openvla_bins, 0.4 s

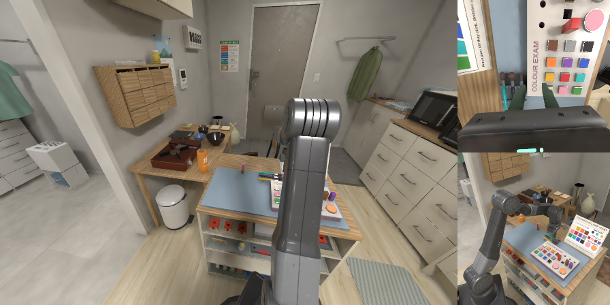R 302 108 809, 0 85 52, -8 52 -85, 34. Base. Camera 639, 0 -85 -52

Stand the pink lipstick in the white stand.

65 108 163 128 116 121 78 128 128 128
